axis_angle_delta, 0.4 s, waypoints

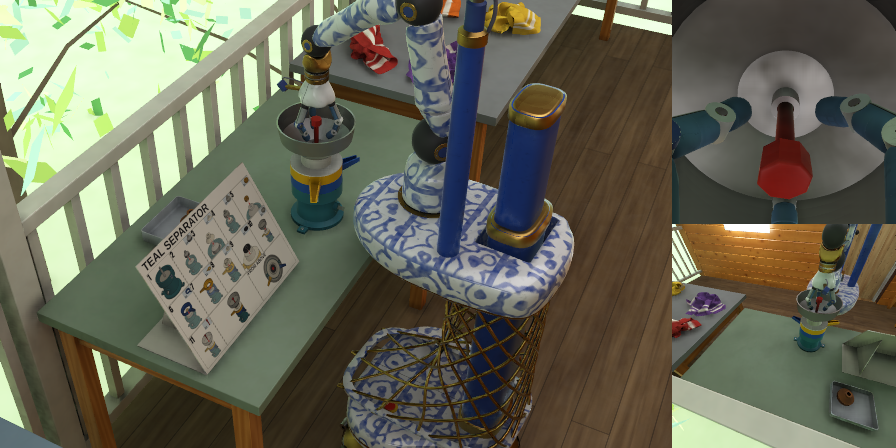R 389 -4 1008, 0 1 -100, -28 -96 -1, 49, tips 0 -33 146, 28 16 146, -28 16 146. Base. Camera -616 1555 2242, 40 -66 -64, -85 -52 1

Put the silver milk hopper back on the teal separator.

position: -0.2 -1.2 7.8; rotation: -0.23 0.97 0.08 0.2; gripper: 5.2; thumb: 0.0 -0.1 0.0; index: 0.1 0.1 0.0; middle: -0.1 0.0 0.0
base: 0.0 0.0 0.0
